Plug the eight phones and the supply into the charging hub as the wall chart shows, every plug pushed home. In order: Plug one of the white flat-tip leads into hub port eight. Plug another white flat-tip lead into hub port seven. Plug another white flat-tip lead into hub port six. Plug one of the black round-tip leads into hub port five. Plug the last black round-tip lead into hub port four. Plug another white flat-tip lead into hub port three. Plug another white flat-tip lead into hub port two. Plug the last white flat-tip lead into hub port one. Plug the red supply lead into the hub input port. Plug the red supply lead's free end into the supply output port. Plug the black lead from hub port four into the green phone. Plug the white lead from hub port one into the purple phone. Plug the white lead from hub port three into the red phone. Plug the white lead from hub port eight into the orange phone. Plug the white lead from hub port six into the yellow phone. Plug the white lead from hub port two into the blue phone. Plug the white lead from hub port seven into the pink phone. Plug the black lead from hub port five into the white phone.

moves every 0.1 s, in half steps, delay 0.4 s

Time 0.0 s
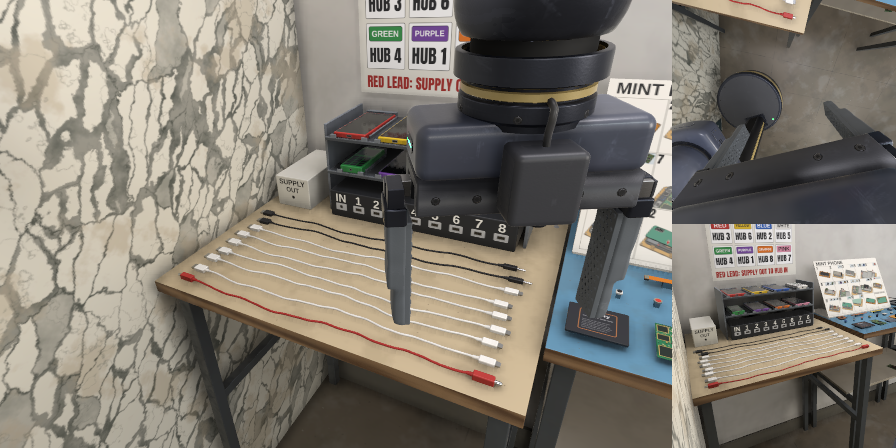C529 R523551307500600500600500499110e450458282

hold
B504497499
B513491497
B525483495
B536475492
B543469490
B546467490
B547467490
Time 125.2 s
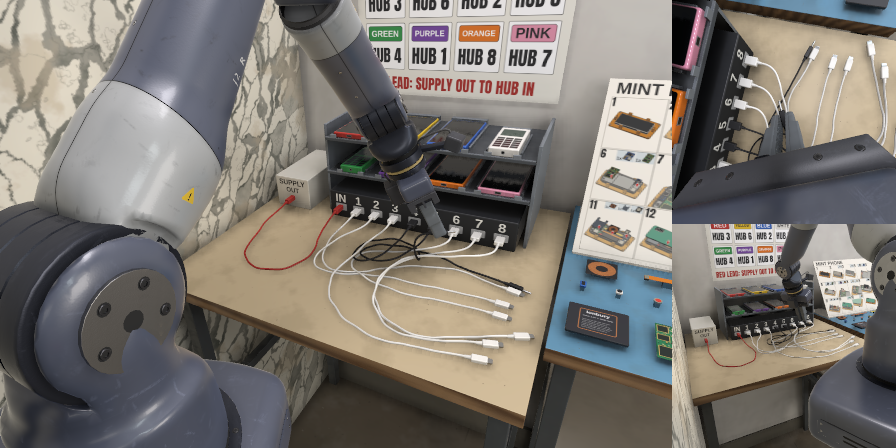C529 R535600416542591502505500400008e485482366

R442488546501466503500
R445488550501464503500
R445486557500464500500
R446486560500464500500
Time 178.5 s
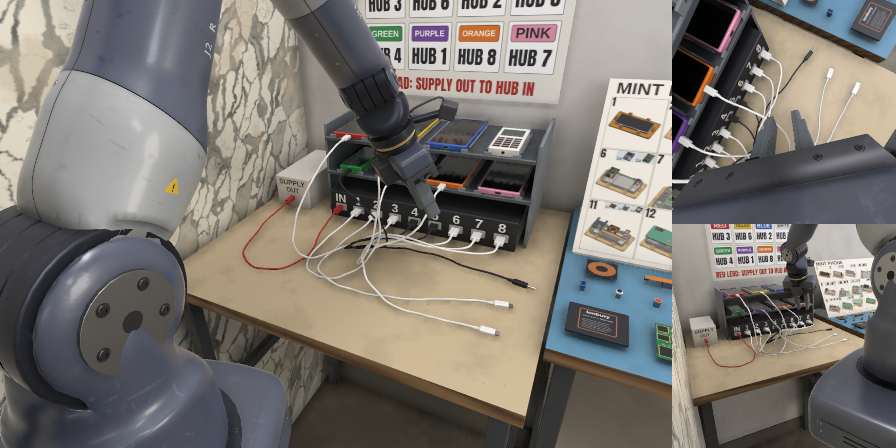C529 R533588410541591510523500403024e481472355

R544542451500534500500
R544540455501534498500
R541538465501530498500
R534534477500522500500
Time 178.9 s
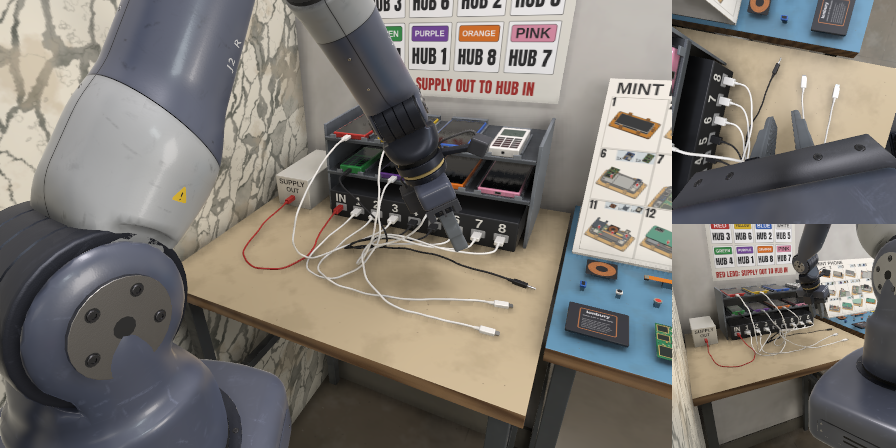C529 R543598399542591499497500400024e489477358

R523524487500512500500
R513512493
R505504496
R501502498
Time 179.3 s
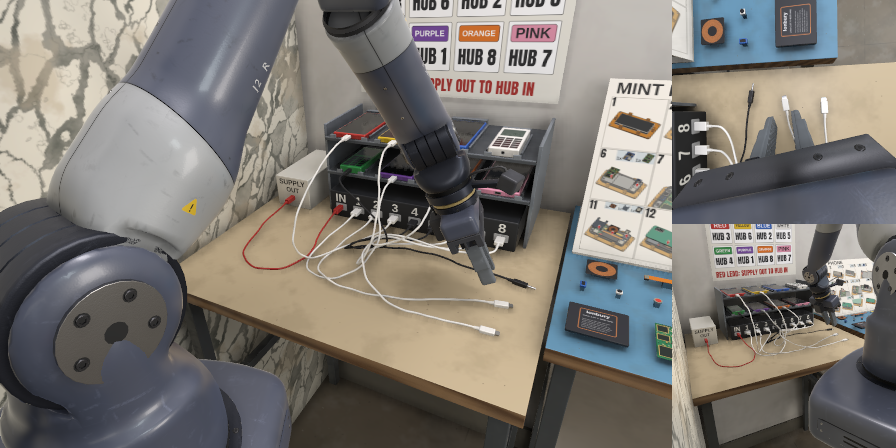C529 R553608389540591488471500404024e500486360

R501502498
hold
hold
hold
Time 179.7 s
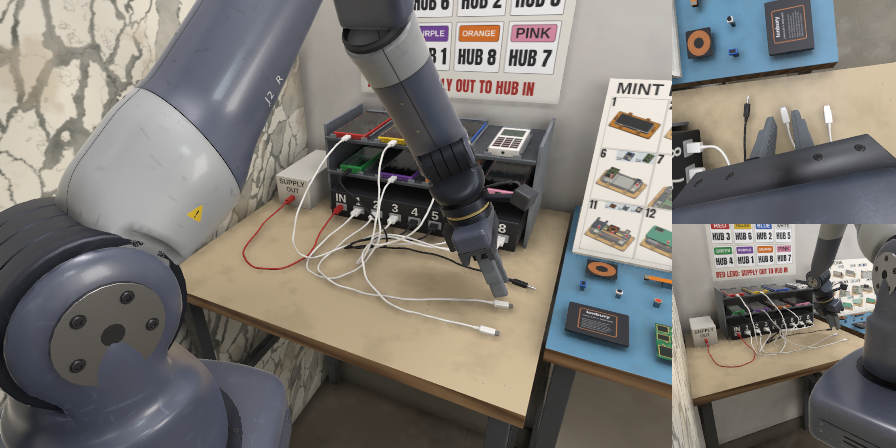C529 R556611388540591487467500405024e501488360

hold
hold
R500498500
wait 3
R500512500500500500496
R499524502500502500500
R499526502
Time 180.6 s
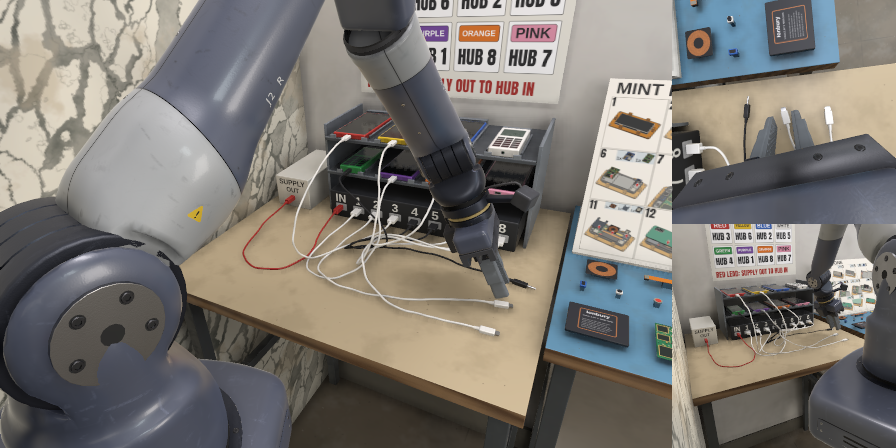C529 R556611388540591487468500405024e502488361

R498522499
R499518497
R499516497
R498510499
hold
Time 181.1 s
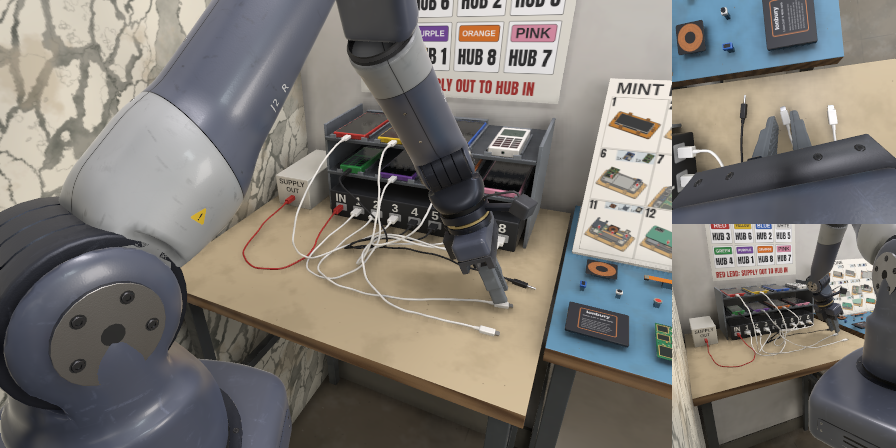C529 R556615388540591486467500406020e503491362

R498502499500500500481
hold
hold
hold
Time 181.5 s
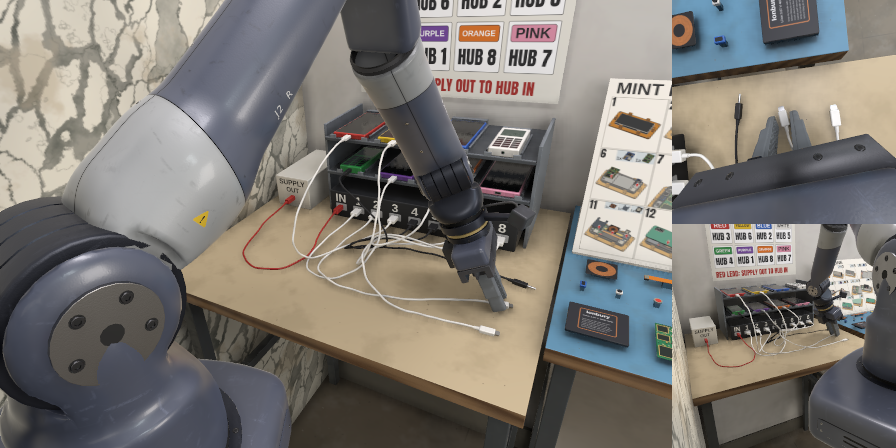C529 R556618388540591486467500406019e504493363

hold
hold
hold
hold
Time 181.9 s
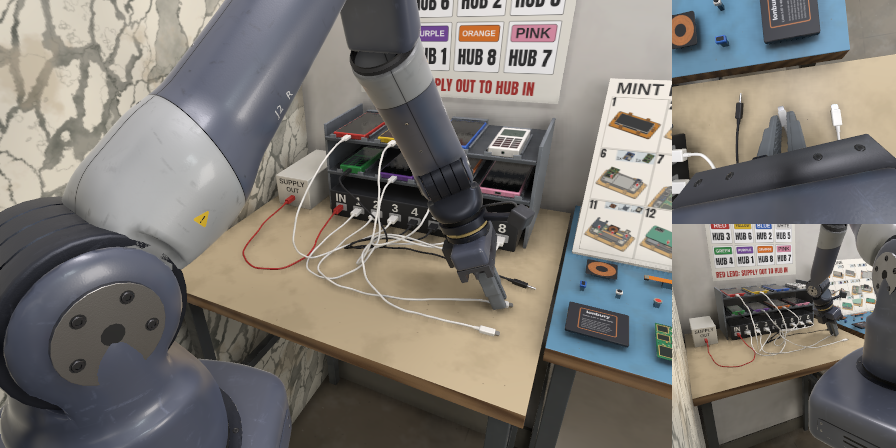C529 R556618388540591487467501406011e504493364

R499484497497496501500
R499464497499490502500
R499446502500480500500
R496442507500470500500
R492446516500466500500
R485450524500466500500
R479452532500466500500
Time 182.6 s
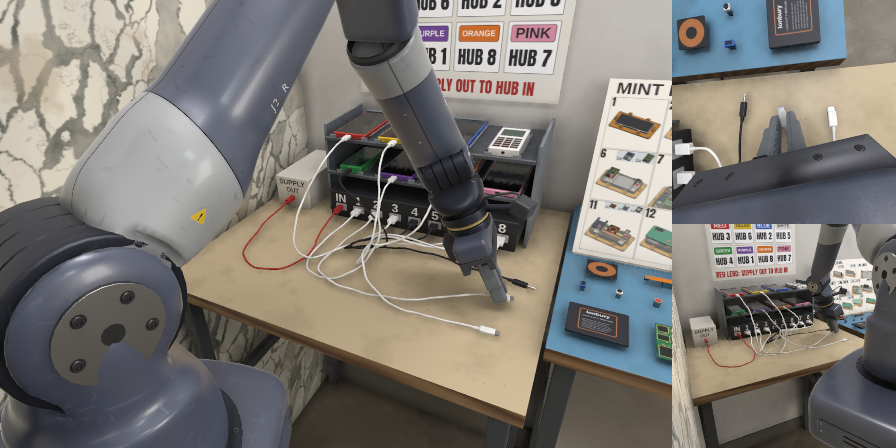C529 R556611388541591489474500403011e502488360

R476456537502466501500
R472460540502464501500
R472460542500464500500
R472460544500466500500
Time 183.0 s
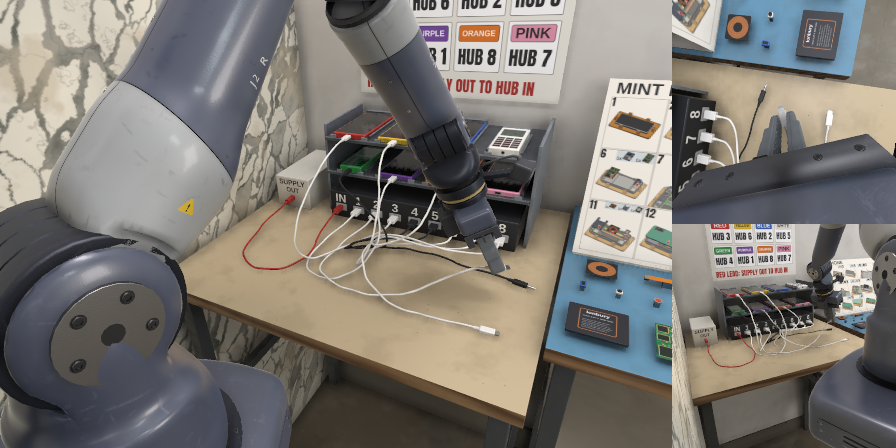C529 R553600393542591500500500400011e496480356

R477462544500466500500
R478462547500466500500
R479464548502466501500
R479464550502464501500
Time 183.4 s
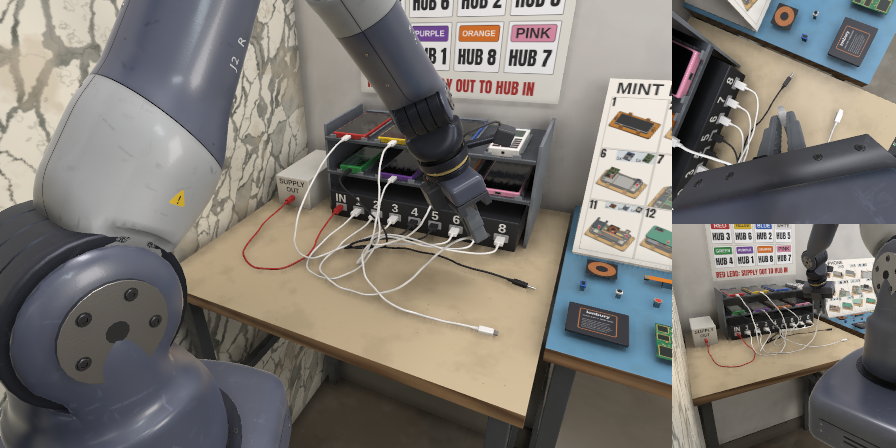C529 R548593401541591510523500403011e491476354

R481464549500464500500
R482466552500464500500
R484466553500464500500
R485466551500466500500
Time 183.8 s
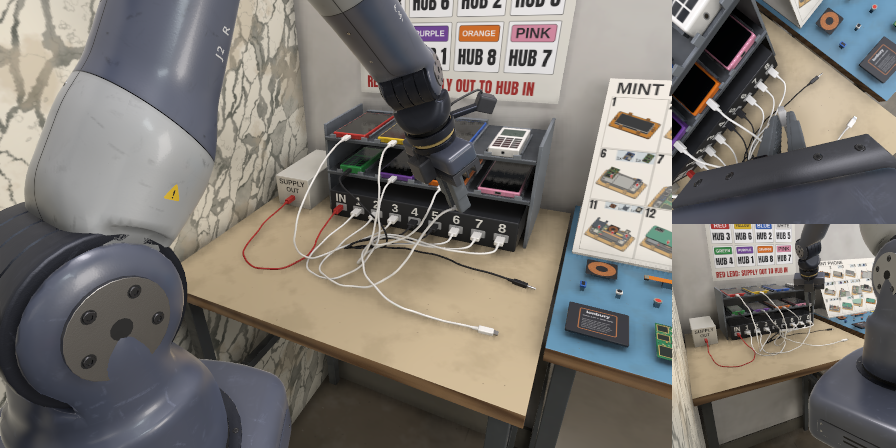C529 R543584413537591522551500414011e486472352

R487468552502466501500
R492476550501466503500
R499482549500466500500
R509492543500474500500
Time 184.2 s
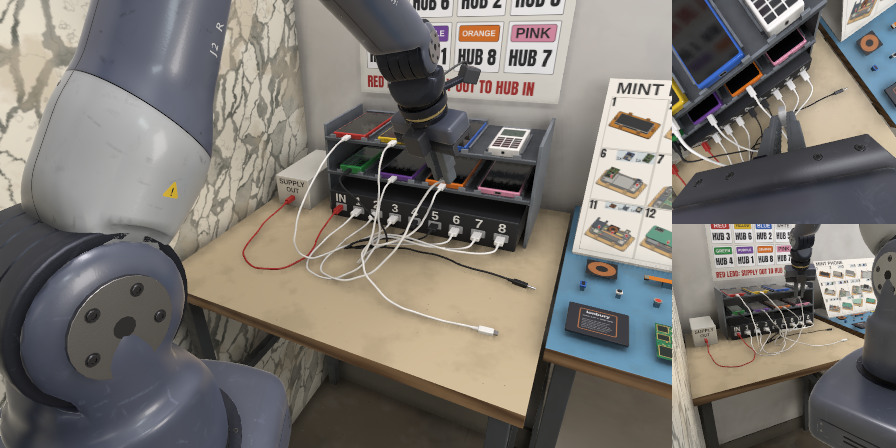C529 R539577423531591529569499428011e484471352

R514500534502484501500
R512502520500492500500
R508498511
R503498506
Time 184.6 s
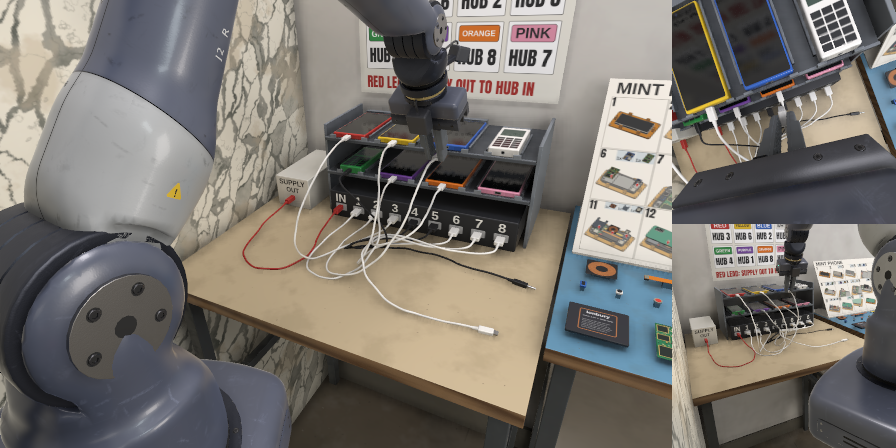C529 R538573434522591536585500447011e485473354

hold
R500500500
R500498500
hold
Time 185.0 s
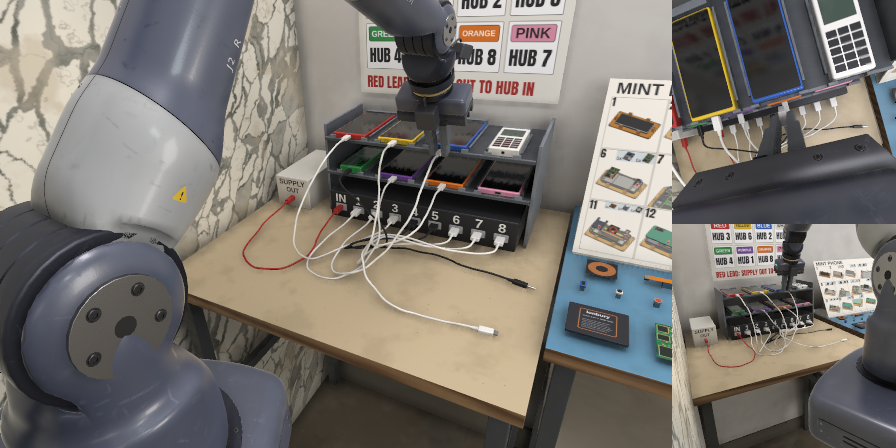C529 R541573439520591537588500452011e488477358

hold
hold
R503498504
R505498507
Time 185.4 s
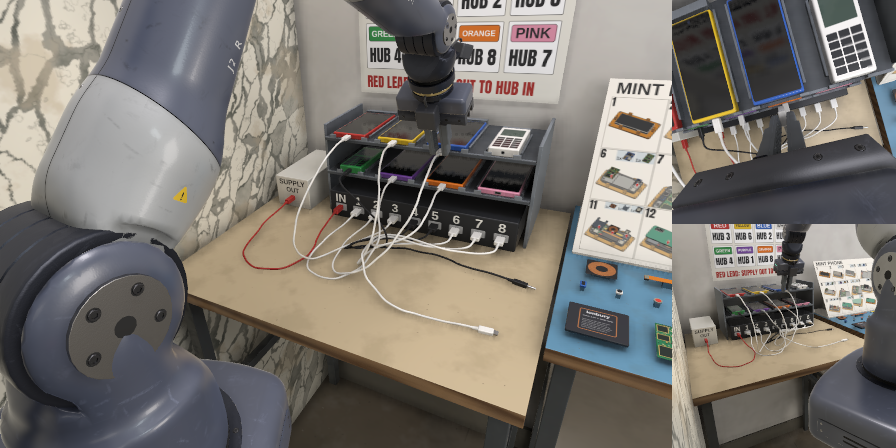C529 R541573439520591537588500452011e488477358

R506500510
R504500509
R504498509
R508498511
R509498514
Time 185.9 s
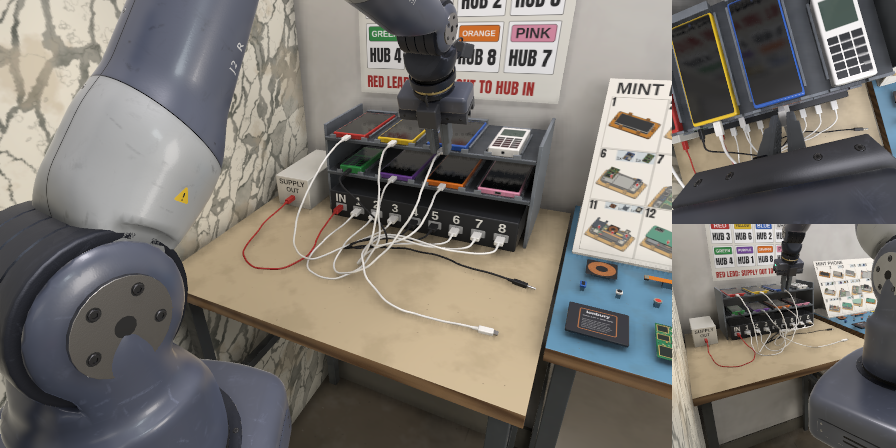C529 R542573441520591537588500452011e488477358

R510498516503500499500
R509498514
R505498507
R502498501
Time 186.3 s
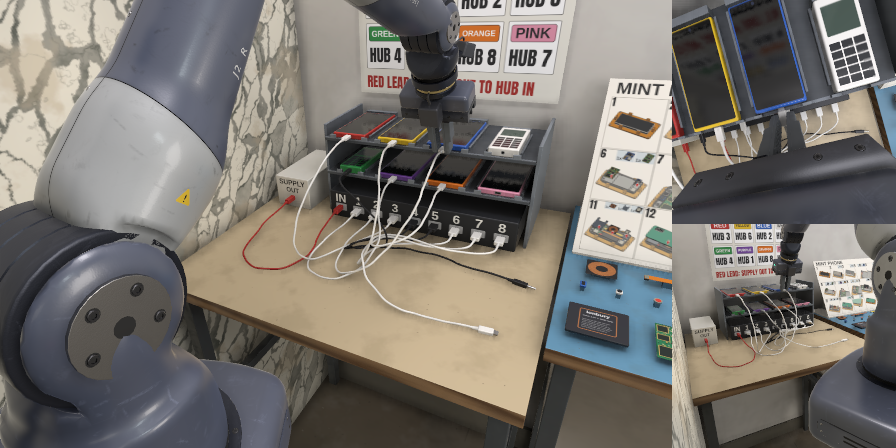C529 R543573442520591536588500452011e490480360

R498498495
R497498494
hold
hold
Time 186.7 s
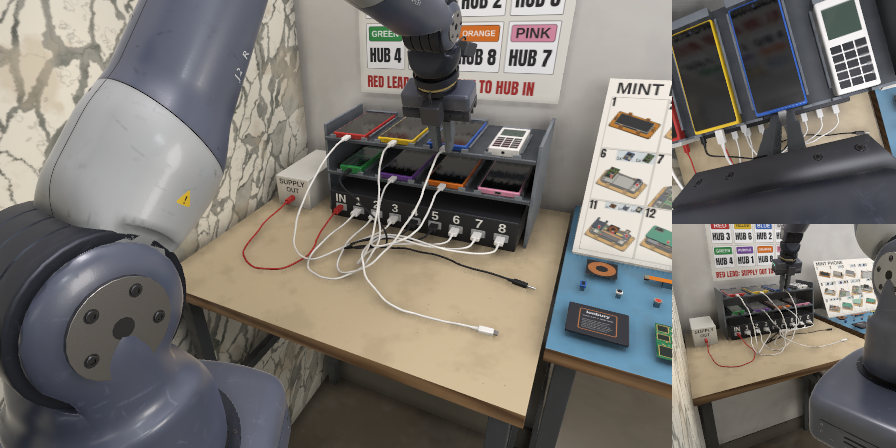C529 R543573443520591536588500452011e490480361

R497498496500500500514
R497498496500500500509
hold
hold
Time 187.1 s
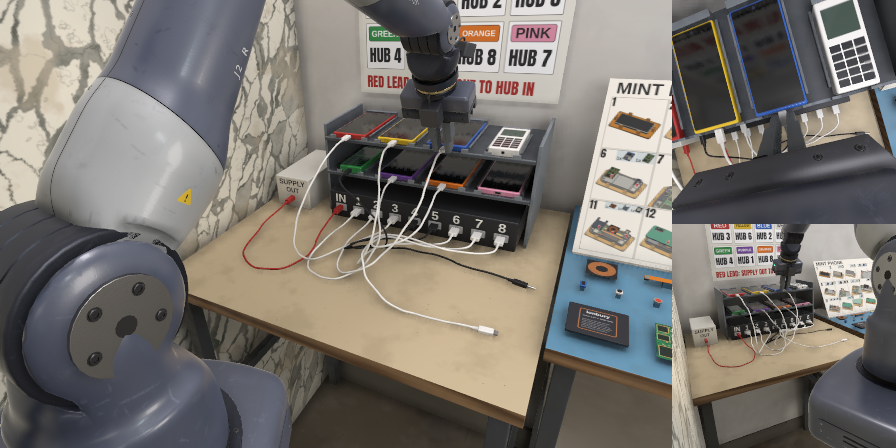C529 R543573443520591537588500452011e489479360

R498498495
R491490479500504500500
R479484462500508500500
R473480448500520500500
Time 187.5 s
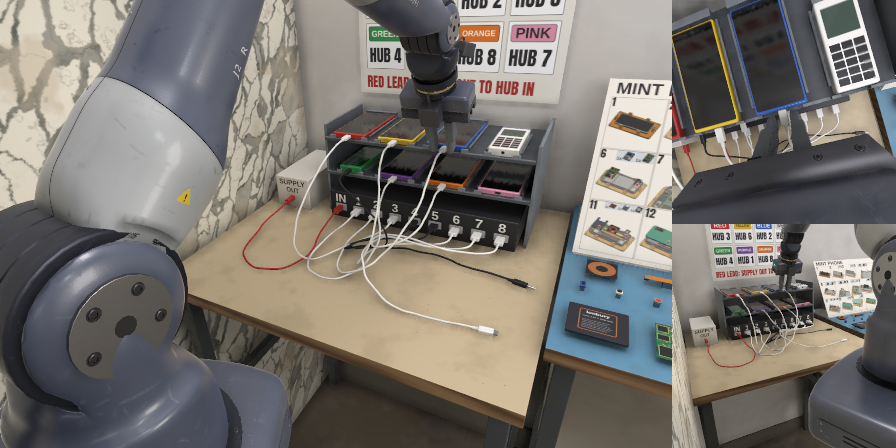C529 R543573442520591537588500452020e489479360

R472486440500530500500
R477496441500536500500
R484506440500538500504
R492516442500536500500
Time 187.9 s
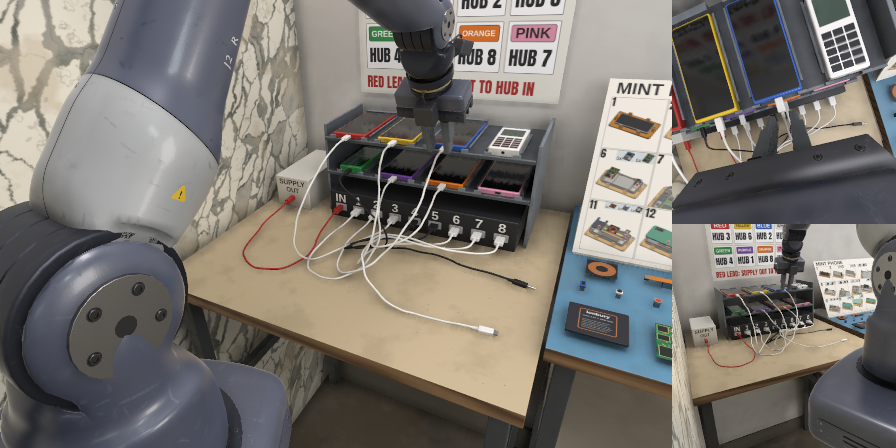C529 R539571435523591535583500445020e485474355

R497526440500536500500
R504536441498536499500
R507540443498538499500
R507542443500538500500
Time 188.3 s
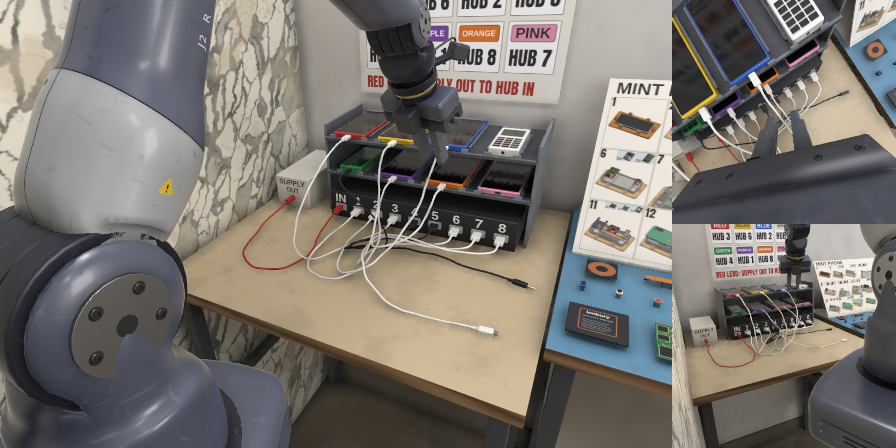C529 R536571424531591529568500427024e481469350

R508542441500538500500
R508542441500538500500
R505542442500538500500
R505540442500536500500
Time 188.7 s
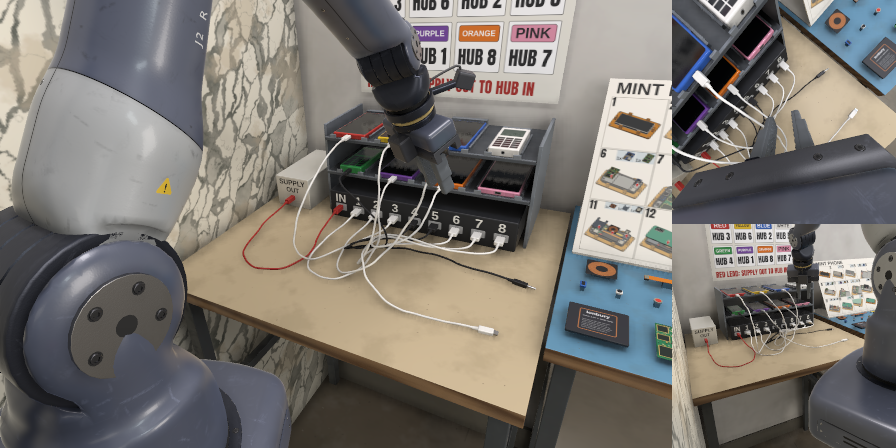C529 R536579412538591519545500411024e480468349

R506542440498538499500
R508542441498538499500
R506540445500536500500
R505542442500536500500
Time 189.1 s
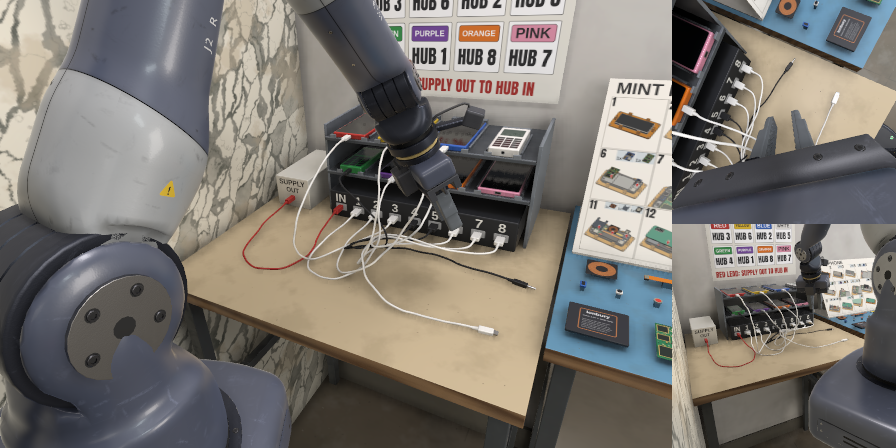C529 R538588399541591508519500402024e483470350

R505542442500538500500
R509542448500536500500
R513542453500534500500
R519536467500528500500
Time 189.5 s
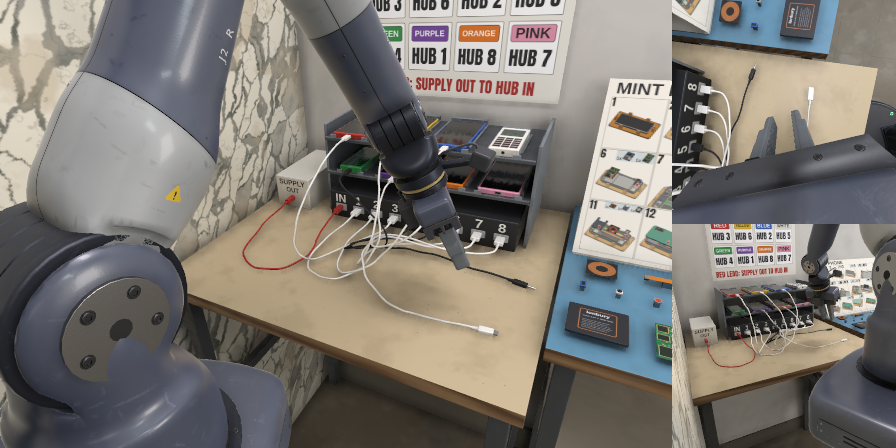C529 R540598387542591496491500400024e487473353

R522528480498518499500
R516518490498510499500
R507508495
R504502497
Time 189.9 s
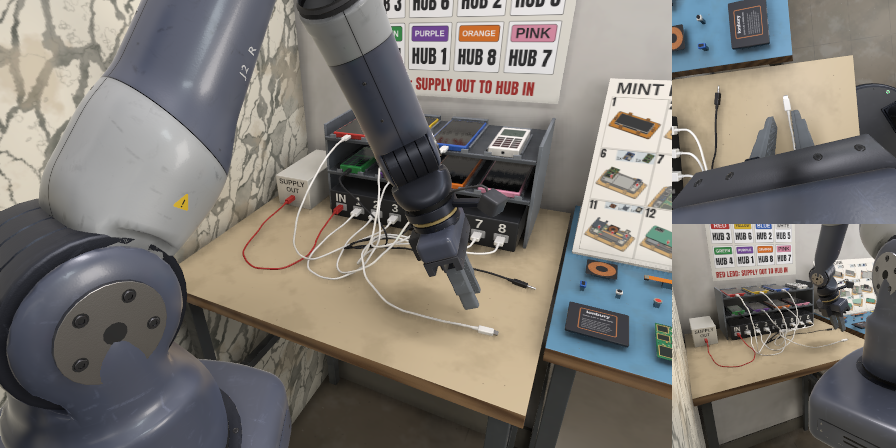C529 R543607376539591486465500406024e494478355

hold
hold
R500500500
hold
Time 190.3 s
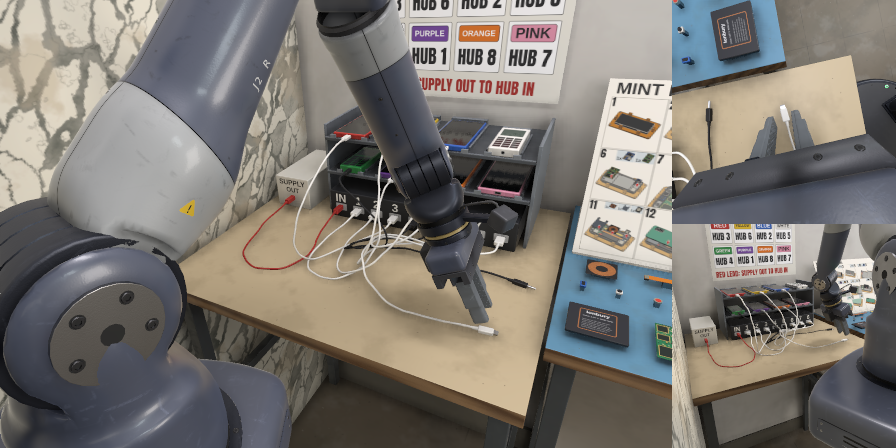C529 R546611374538591482459499409024e498482357

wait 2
R501512498501500498496
R501524498
R501526498500502500500
R500520500
R498520499
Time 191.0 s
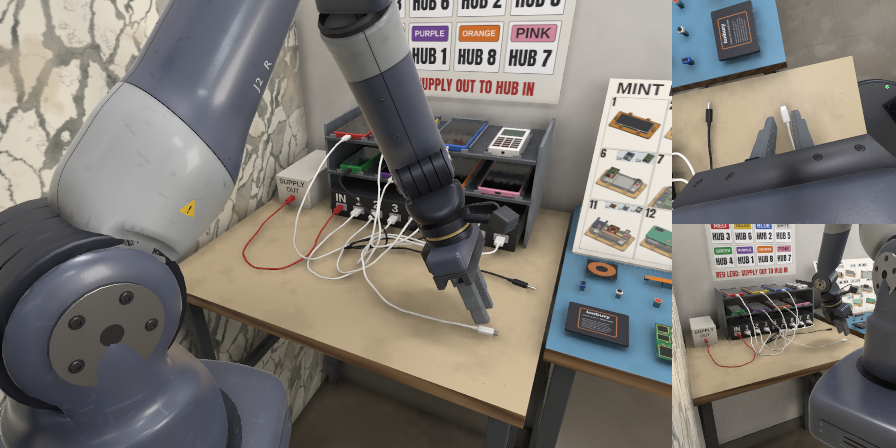C529 R546611374539591483459500409024e498482357

R498516499
R498510499
hold
hold
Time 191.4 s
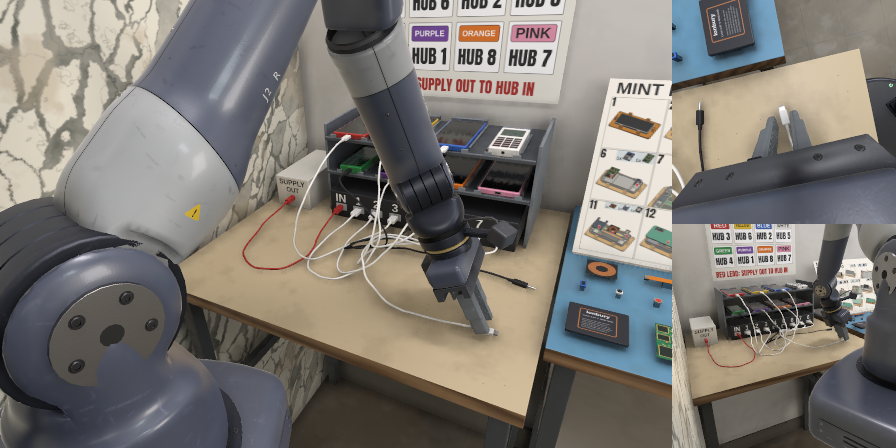C529 R546617374539590482458500409020e501486359

R499504497499500502480
hold
R498504495499500502500
hold
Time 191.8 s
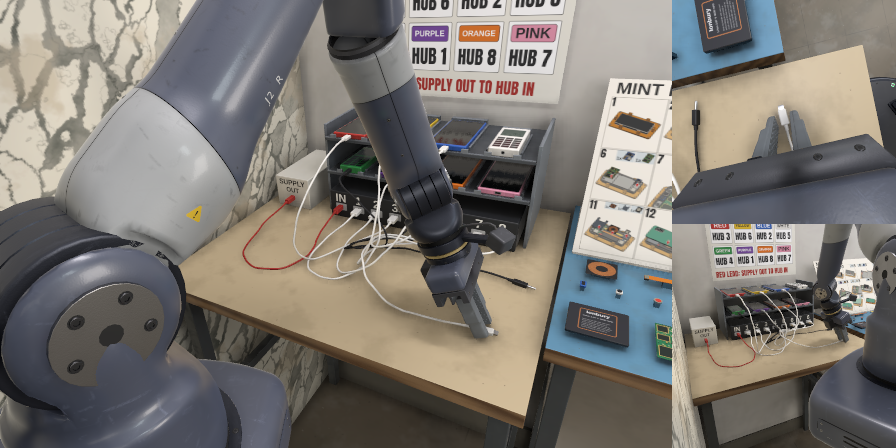C529 R546618374539590483458500409020e501487360

hold
hold
R497484496500494500500
R499464497500488500500
